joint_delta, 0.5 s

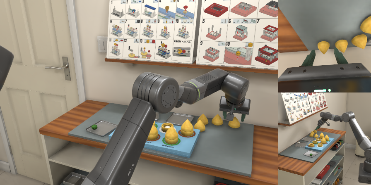R joints 33 53 36 14 58 -26, 717 -448 894, 56 -11 -82, 20 98 0, 60. Torso joints 266. Base. Camera -307 -278 1385, 91 22 -35, 22 -98 -4

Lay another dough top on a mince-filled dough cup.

R501512495506482498500 B500500500
